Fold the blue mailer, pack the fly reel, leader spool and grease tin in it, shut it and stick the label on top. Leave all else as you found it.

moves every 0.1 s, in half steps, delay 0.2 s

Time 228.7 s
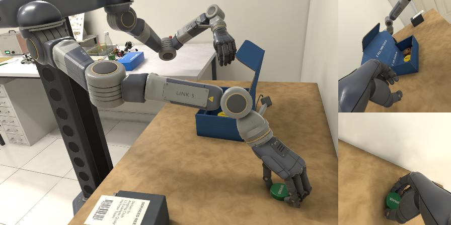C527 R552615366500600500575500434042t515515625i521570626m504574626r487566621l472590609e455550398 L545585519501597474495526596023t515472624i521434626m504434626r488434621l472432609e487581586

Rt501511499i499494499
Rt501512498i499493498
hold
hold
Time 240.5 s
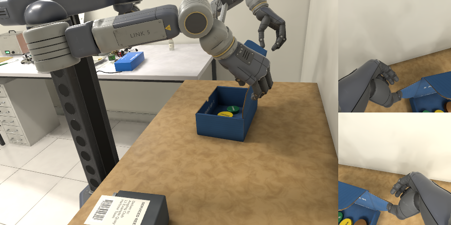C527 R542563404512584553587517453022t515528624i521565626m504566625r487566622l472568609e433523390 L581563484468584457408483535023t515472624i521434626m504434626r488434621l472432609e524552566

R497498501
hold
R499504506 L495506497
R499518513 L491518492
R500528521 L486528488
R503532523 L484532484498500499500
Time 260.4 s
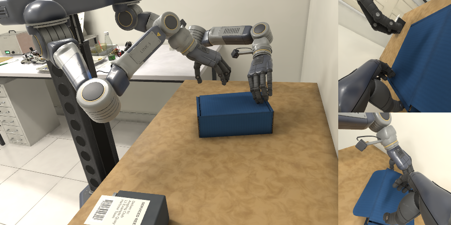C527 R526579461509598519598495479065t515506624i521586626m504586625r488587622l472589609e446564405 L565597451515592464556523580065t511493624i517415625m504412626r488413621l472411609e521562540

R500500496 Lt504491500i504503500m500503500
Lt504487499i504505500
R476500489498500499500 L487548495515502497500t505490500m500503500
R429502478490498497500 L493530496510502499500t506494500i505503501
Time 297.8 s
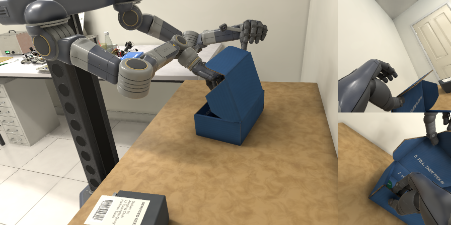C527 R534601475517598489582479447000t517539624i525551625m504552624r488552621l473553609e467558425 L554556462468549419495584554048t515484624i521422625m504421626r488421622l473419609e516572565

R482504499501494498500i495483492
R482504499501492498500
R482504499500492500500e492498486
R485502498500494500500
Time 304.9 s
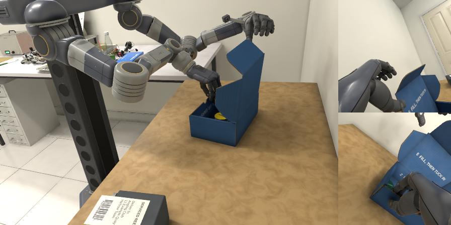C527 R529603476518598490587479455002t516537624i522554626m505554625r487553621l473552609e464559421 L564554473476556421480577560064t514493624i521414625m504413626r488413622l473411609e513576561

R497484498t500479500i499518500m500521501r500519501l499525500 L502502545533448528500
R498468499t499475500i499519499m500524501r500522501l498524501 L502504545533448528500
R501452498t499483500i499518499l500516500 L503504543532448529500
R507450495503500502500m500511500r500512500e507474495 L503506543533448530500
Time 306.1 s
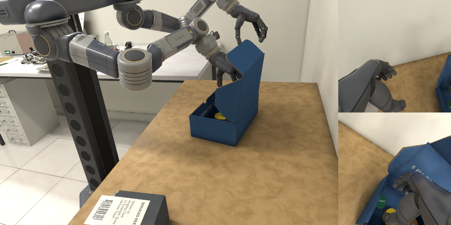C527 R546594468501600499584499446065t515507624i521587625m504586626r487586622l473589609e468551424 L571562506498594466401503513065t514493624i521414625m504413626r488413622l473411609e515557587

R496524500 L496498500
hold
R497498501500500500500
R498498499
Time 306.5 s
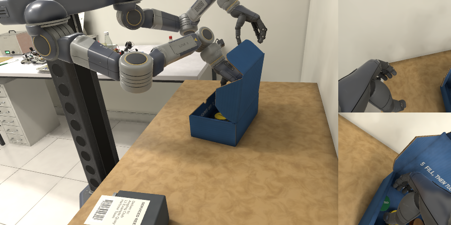C527 R547601467500600500584500446065t515507624i521587625m504586626r487586622l473589609e468554426 L571562507497595469400500509065t514493624i521414625m504413626r488413622l473411609e516554586

hold
R498504499
R496520502
R495534504
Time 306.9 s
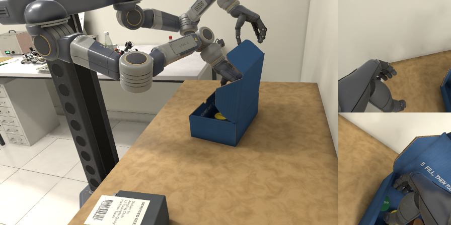C527 R547601467500600500584500446065t515507624i521587625m504586626r487586622l473589609e469554426 L571562507497595469400500509065t514493624i521414625m504413626r488413622l473411609e516554586

R496540502
R497540501
R498538499e497514505
R497530498e498508503
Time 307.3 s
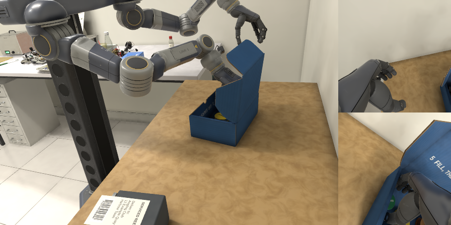C527 R547609468500600500584500446065t515507624i521587625m504586626r487586622l473589609e468557427 L571562507497595469400500509065t514493624i521414625m504413626r488413622l473411609e516554586

R496516500
hold
R498498499
Rm499500500
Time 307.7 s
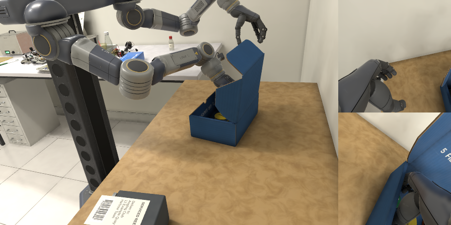C527 R547614468500600500584500446065t515507624i521587625m504586626r487586622l473589609e467559428 L571562507497595469400500509065t514493624i521414625m504413626r488413622l473411609e516554586

Rt500506500i500494500m499495500r500495500l500497500
Rm500495500l500497500
Ri500494500m500495500r500495500l500498499
Rt500504500i500495500m500495500r500495500l499502499
Rt500504500i500495500m500495500r500495500l499503498
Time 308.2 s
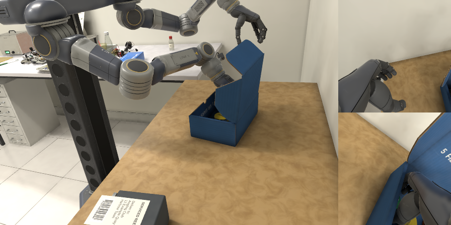C527 R547614468500600500584500446055t515512624i521582625m504582626r487582622l473583611e467559428 L571562507497595469400500509065t514493624i521414625m504413626r488413622l473411609e516554586

Rt500504500i500495500m500494500r500495500l499503498
Rt500504500i500495500m500494500r500495500l499508498
Rt500504500i500495500m500494500r500494500
Rt500504500i500496500m500494500r500494500
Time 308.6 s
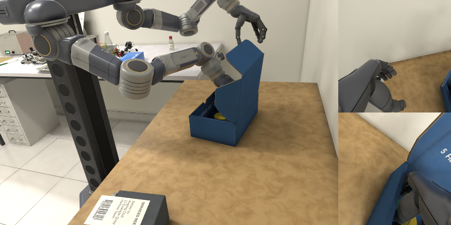C527 R547614468500600500584500446045t515516624i521576625m504576626r487576622l474582611e467559428 L571562507497595469400500509065t514493624i521414625m504413626r488413622l473411609e516554586

Rt500501500i500499500m500499500r500495500
Rt501509499i500497500m500498499
Rt501516497i500494499m500497498
Rt501518496i500492498m500495498
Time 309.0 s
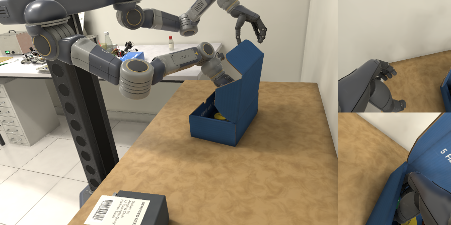C527 R547614468500600500584500446041t515516625i521573625m504573626r487569622l472590609e467559428 L571562507497595469400500509065t514493624i521414625m504413626r488413622l473411609e516554586

Rt501516497
Rt501516497i499489498m501492498r500498500
hold
hold
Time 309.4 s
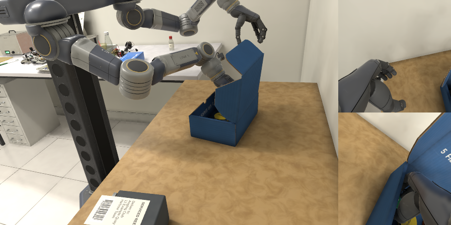C527 R547614468500600500584500446039t515519624i521573625m504573625r487568622l472590609e467559428 L571562507497595469400500509065t514493624i521414625m504413626r488413622l473411609e516554586

R497494498500502500500
R498490495500504500500
R498488487500510500500
R497492480500518500500
R497498480501520498500
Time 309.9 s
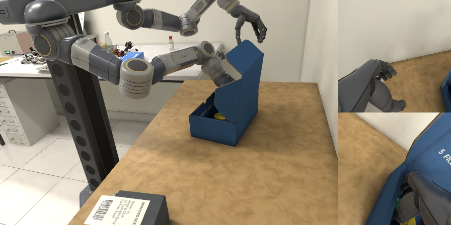C527 R547613467500600500583500444039t515519624i521573625m504573625r487567622l472590609e467559428 L571562507497595469400500509065t514493624i521414625m504413626r488413622l473411609e516554586

R498504483500518500500
R498506487500512500500
R498506495
hold
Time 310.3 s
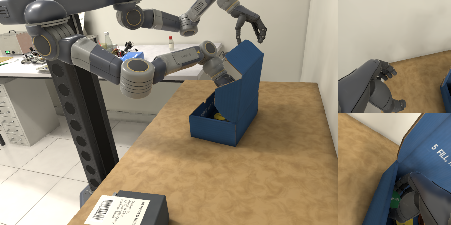C527 R547613463500600500574500433039t515519624i521573625m504573625r487567622l472590609e468559429 L571562507497595469400500509065t514493624i521414625m504413626r488413622l473411609e516554586

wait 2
Rt500508499i500495499m500497499
Rt501500500i500499500m500499500
Rt500499500i500502500m500502500r500502500l500501499
Rt500498500i500503500m500503500r500503500l500503499
Rt500497500i500504500m500504500r500505500
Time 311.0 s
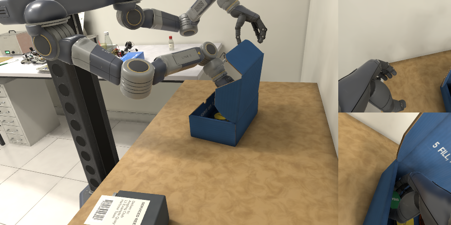C527 R547614463500600500574500432040t515519624i521573625m504573625r487567622l472590609e468560429 L571562507497595469400500509065t514493624i521414625m504413626r488413622l473411609e516554586

Rt500493500i500508500m500508500r500509500l500508497
R497500498t500485500i500515500m500516500r500522500l500509496
Ri500514500r500520500l500508496
Rl500505497
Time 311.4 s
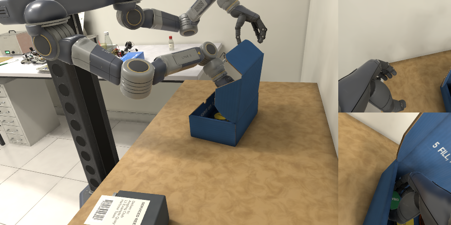C527 R547614463500600500574500432049t515514624i521579626m504578626r487573622l472594608e468560429 L571562507497595469400500509065t514493624i521414625m504413626r488413622l473411609e516554586

R498498499m500505500l500501499
Rl499500500
Rl499499501
Rm500501499l499498501
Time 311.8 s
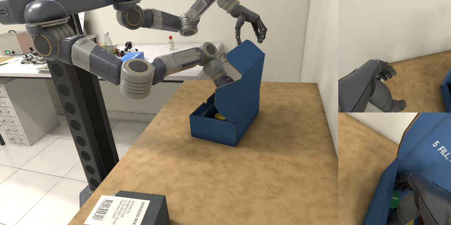C527 R547614463500600500574500432075t515501624i521592626m504592626r487592622l473599605e468560429 L571562507497595469400500509065t514493624i521414625m504413626r488413622l473411609e516554586

Rl500497501
R498488499
R496466500
R489448496l500498501e503476486
R477438492500496500500m500499500e499472474
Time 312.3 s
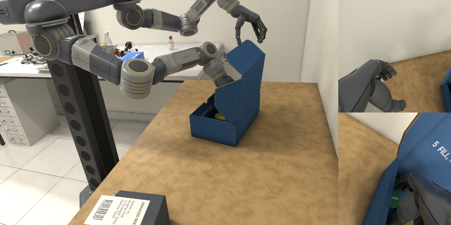C527 R547613463500600500574500432077t515501624i521592626m504593625r487592622l472594607e468560429 L571562507497595469400500509065t514493624i521414625m504413626r488413622l473411609e516554586

R462444474500482500500l500499501
R445460451500462500500l500501500
R434480433500450500500
R433494428502446501500e400506400
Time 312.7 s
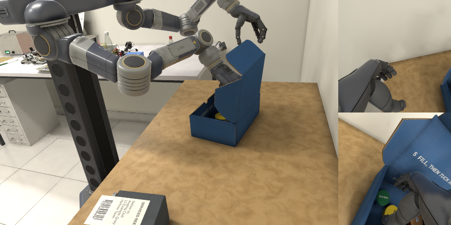C527 R543602461500600500577500437076t515501624i521592626m504593625r487593622l472593608e466555422 L571562507497595469400500509065t514493624i521414625m504413626r488413622l473411609e516554586

R436506430502450501500
R442514435500454500500
R457516455500466500500
R480508479
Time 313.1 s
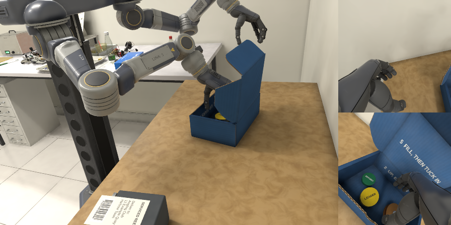C527 R529600446500600500595500470076t515501624i521592626m504592625r487593622l472594608e445557401 L571562507497595469400500509065t514493624i521414625m504413626r488413622l473411609e516554586

hold
hold
hold
hold
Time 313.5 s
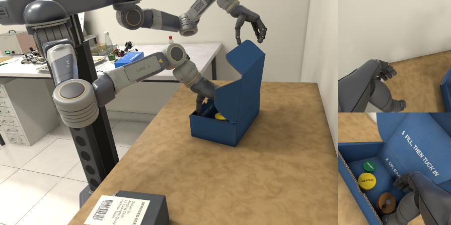C527 R524602440500600500599500485076t515501624i521592626m504592625r487593622l472594607e435559396 L571562507497595469400500509065t514493624i521414625m504413626r488413622l473411609e516554586

R497512498
R498528496
R497536498e495514504
R498536499e498510503
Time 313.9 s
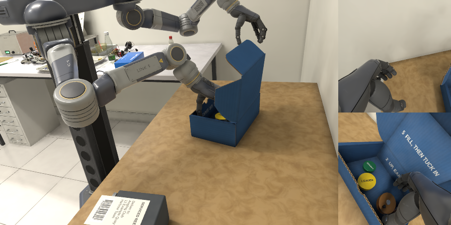C527 R524603440500600500599500484076t515501624i521592626m504592625r487593622l472594607e435560396 L571562507497595469400500509065t514493624i521414625m504413626r488413622l473411609e516554586

R498534499
R497530501
R497518501
hold
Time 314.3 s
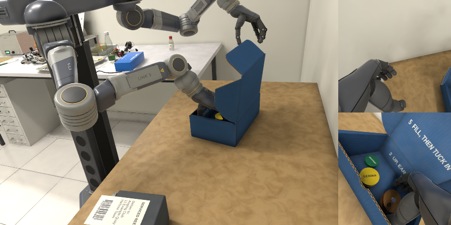C527 R524611439500600500599500484076t515501624i521592626m504592625r487593622l472594607e433563397 L571562507497595469400500509065t514493624i521414625m504413626r488413622l473411609e516554586

hold
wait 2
Rt500504500i500496500m500495501r500497500l500497501
Rt500505500r500496500l500496501
Rt500505500i500496500m500495500l500496501
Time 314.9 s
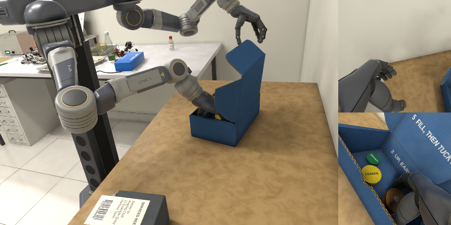C527 R524613439500600500599500484076t515501624i521592626m504592625r487592622l472594608e433564397 L571562507497595469400500509065t514493624i521414625m504413626r488413622l473411609e516554586

Rt499505500i500496500m500495500r500496500l500493501
Rt499505500i500495500m500495500r500496500l500493501
Rt500505500i500495500m500495500r500496500l500494500
Rt500504500i500495500m500495500r500496500l500496500
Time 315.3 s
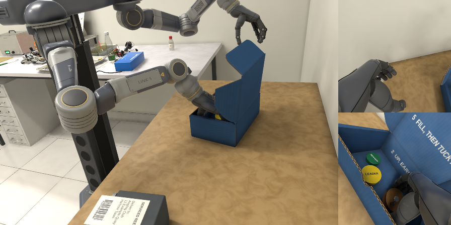C527 R524613439500600500599500484063t515507624i521587626m504585625r487587622l472586609e433564397 L571562507497595469400500509065t514493624i521414625m504413626r488413622l473411609e516554586

Rt500504500i500495500m500495500r500495500l500496500
Rt500504500i500495500m500495500r500495500l500495500
Rt500504500i500495500m500495500r500495500
Rt500504500i500495500m500495500r500495500l500496500
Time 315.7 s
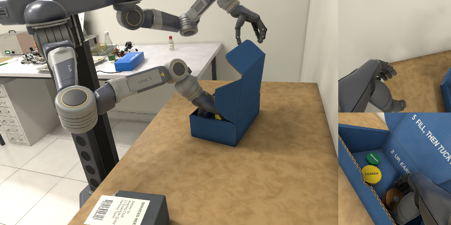C527 R524613439500600500599500484052t515513624i521580626m504579625r487582622l472580609e433564397 L571562507497595469400500509065t514493624i521414625m504413626r488413622l473411609e516554586

Rt500499500i500495500m500500499r500495500l500495500
Ri500498500m500501500r500494500l500495500
Rt500507499i500498499m500498499r500494500l500498500
Rt501516498i500495499m500495499
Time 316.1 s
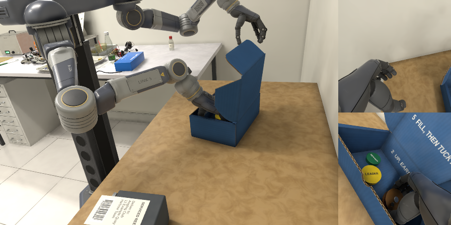C527 R524613439500600500599500484047t515514624i521576626m504576626r487576622l472575609e433564397 L571562507497595469400500509065t514493624i521414625m504413626r488413622l473411609e516554586

Rt501520497i500492499m500494499
Rt501517498r500496499
Rt500516498i499490499m500492499r500495499l500498500
Ri499490498
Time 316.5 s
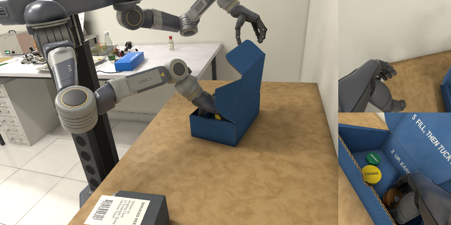C527 R524613439500600500599500484042t516518624i521574625m504576625r487572622l472573609e433564397 L571562507497595469400500509065t514493624i521414625m504413626r488413622l473411609e516554586

Rr501496499
hold
hold
R500494500
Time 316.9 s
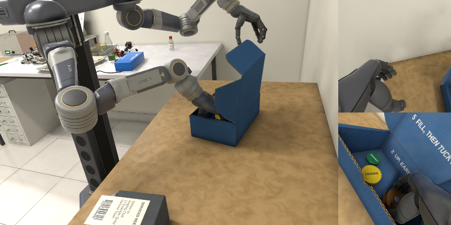C527 R524613439500600500599500484041t516517624i521573625m503574625r487570622l472571609e433564397 L571562507497595469400500509065t514493624i521414625m504413626r488413622l473411609e516554586

R503490502
R508490507
R513492510
R515496511
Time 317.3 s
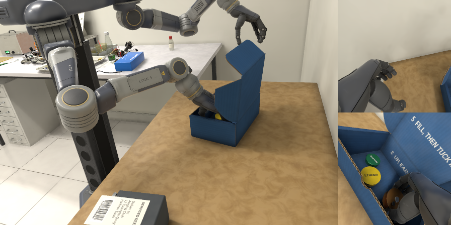C527 R525612440500600500599500484041t516517624i521573625m503574625r487570622l472571609e433564397 L571562507497595469400500509065t514493624i521414625m504413626r488413622l473411609e516554586

R512502511
R508506507
R502506504t499517497i500492499
R498504499
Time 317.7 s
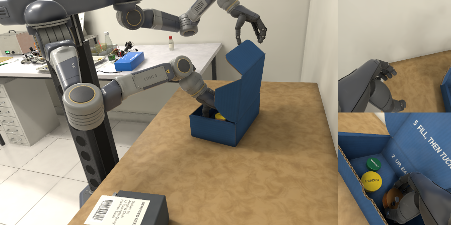C527 R528612442500600500599500484041t516517624i521573625m503574625r487570622l472571609e437563399 L571562507497595469400500509065t514493624i521414625m504413626r488413622l473411609e516554586

hold
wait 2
Rt499509499i500496499m501497499r500498500
Rt501500500i500499500m500499500r500499500
Rt500499500i500502500m500501500r500502500l500502500
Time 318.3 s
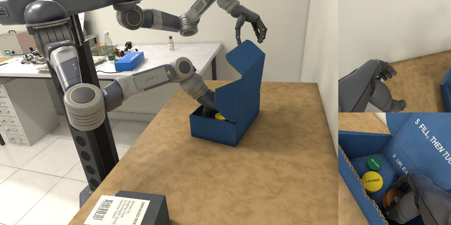C527 R528613442500600500599500484041t515517624i522573625m503574625r487570622l472571609e437564399 L571562507497595469400500509065t514493624i521414625m504413626r488413622l473411609e516554586

Rt500498500i500503500m500503500r500503500l500503500
Rt500497500i500504500m500504500r500504500l500505500
Rt500493500i500509500m500508500r500509500l500512500
Rt499488500i499513500m500511500r501513500l500517499
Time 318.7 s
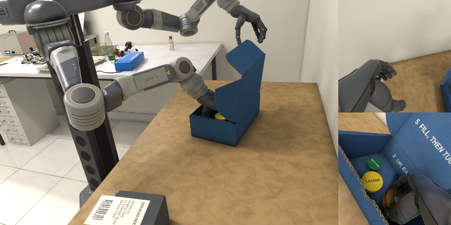C527 R528613442500600500599500484046t516515624i522576625m504576626r487572622l472572609e437564399 L571562507497595469400500509065t514493624i521414625m504413626r488413622l473411609e516554586

Rt499492500i499510500r500512500
Rt500497500r500509499
hold
hold
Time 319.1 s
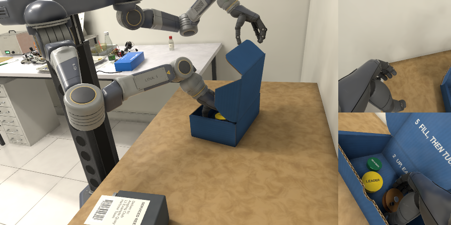C527 R528613442500600500599500484068t515504625i521588626m504587626r488585622l472589609e437564399 L571562507497595469400500509065t514493624i521414625m504413626r488413622l473411609e516554586

hold
R497488501
R497468501
R497440501e510466490
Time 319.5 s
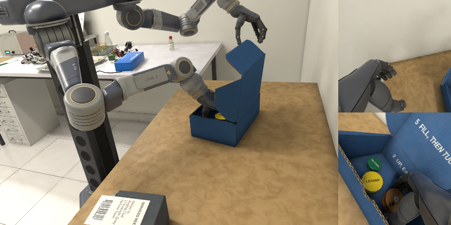C527 R528613442500600500599500484069t515505625i521589625m504589625r487590621l472591608e437564399 L571562507497595469400500509065t514493624i521414625m504413626r488413622l473411609e516554586

R494418503e516454488
R484408505e510456487
R467412506e499462486
R451424497504514498500e483470481
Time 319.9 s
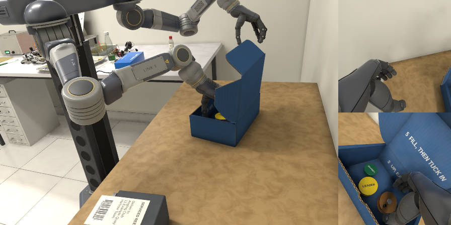C527 R528602442500600500599500484069t515505625i521589625m504589625r487590621l472591608e439558397 L571562507497595469400500509065t514493624i521414625m504413626r488413622l473411609e516554586

R442436485510534494500e471488482
R435444465517552491500e455504479
R425450442521564487500e439516482
R421454428522570485500e430516481
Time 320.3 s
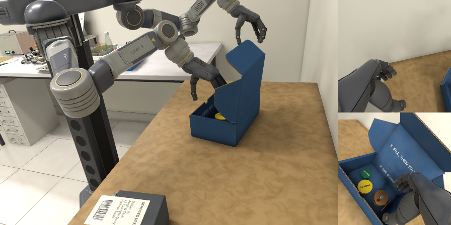C527 R518585442503600503596498473069t515505625i521589625m504589625r487590621l472591608e436552394 L571562507497595469400500509065t514493624i521414625m504413626r488413622l473411609e516554586

R424458423522574485500
R442460428520554486500 L507494483498514496500
R469460441514520487500 L525488456494542494500e512496479
R502458448507480488500 L535484435492564491500e520492465
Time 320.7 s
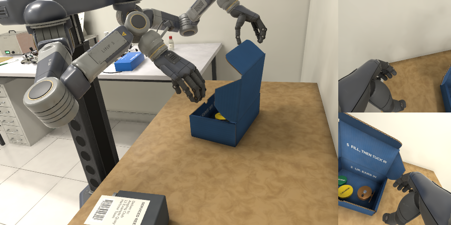C527 R503574428519597514570497429069t515505625i521589625m504589625r487590621l472591608e421555390 L571562507497595469400500509065t514493624i521414625m504413626r488413622l473411609e516554586

R534458448500446488500 L533484425490574490500e524494449
R556460446494426485500 L526488421488578489500e526496434
R570462445494422483500 L518490420487582486500e529488420
R578474455494426483500 L508492424487582486500e528478410
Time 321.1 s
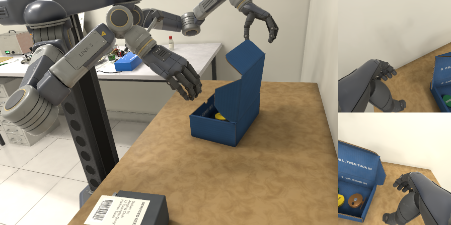C527 R503565417525594522577495436069t515505625i521589625m504589625r487590621l472591608e409557389 L577560494488594467413506549065t514493624i521414625m504413626r488413622l473411609e520553579

R582488468494432485500 L501494434488576489500e524466405
R583498483494436485500 L493498439488568489500
R587508501494436485500 L485508441490556490500
R584522518493442487500 L475524442493542492500
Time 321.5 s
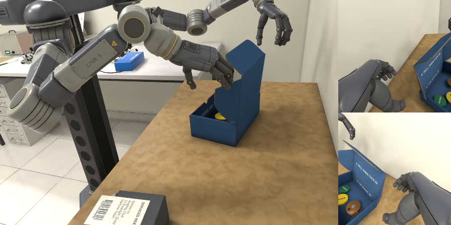C527 R517560408521593530597484480069t515505625i521589625m504589625r487590621l472591608e415556389 L579558480478593469450516585065t514493624i521414625m504413626r488413622l473411609e526548561

R561546530496466491500 L468554447498522496500
R531560534 L466570458499508497500
R509542521498500499500 L476548477
R500512509
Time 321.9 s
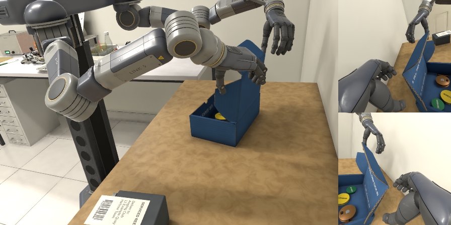C527 R536565409515592536594476525069t515505625i521589625m504589625r487590621l472591608e435555394 L574564465472592473487524596065t514493624i521414625m504413626r488413622l473411609e526545545

L496498502500498500500
hold
L499500502
hold
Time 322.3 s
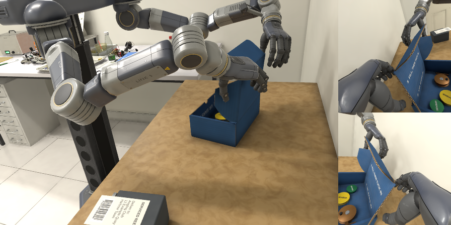C527 R538570412515592535593475525069t515505625i521589625m504589625r487590621l472591608e435558396 L571570462473592474488524596065t514493624i521414625m504413626r488413622l473411609e525550545

hold
hold
R498498503 L498498503
hold
L498498503
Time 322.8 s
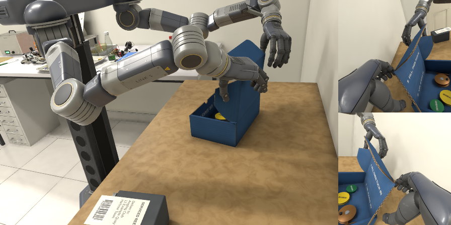C527 R538570412515592535594475525069t515505625i521589625m504589625r487590621l472591608e435558396 L572570462473592473488524596065t514493624i521414625m504413626r488413622l473411609e525550545

R499500502
Rm500499500r500499500l501499501
R498498508500502500500t500502500i500499500r500497500 L491498500
R498498520502506501500t500508500i500496500m500498500 L483498497502496501500
R495498525501512503500t500503500i500499500m500499500 L479500497502488501500
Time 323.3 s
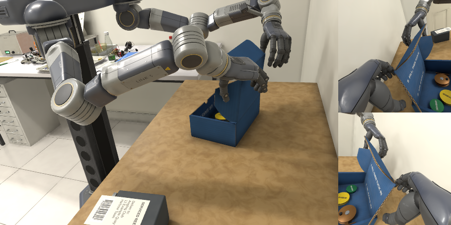C527 R538571412515592535594475525069t515505625i521589625m504588625r487590621l472591609e435558396 L572570462473592473488524596065t514493624i521414625m504413626r488413622l473411609e525550545

R491500525500520504500t500508500i500496500m500497500e482502492 L475500500502480501500e493528537
R488500525497524501500t500497500i501500500m500499500 L470500504501478498500e491532545
R486500529496522495500i501500500 L466500504498480496500e489534540
R484504537496514491500t501495500i500501500 L462504502493488492500t501499500
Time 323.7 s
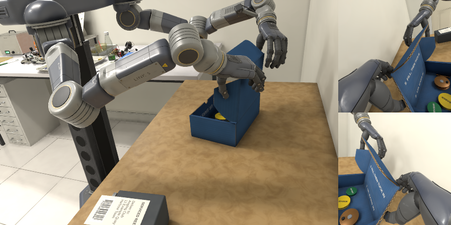C527 R537571416516593534596477516062t515510625i521586625m504587626r487587621l473589609e432559395 L568571461474593472479523595065t514493624i521414625m504413626r488413622l473411609e524555550

R481508542493504489500 L456508500491498488500
R477512540490494485500 L456512505490506485500t502498500
R473516535488486481500t502500500 L456516512488512481500
R472520530486486480500t503501500 L461518517488514480500t503497501
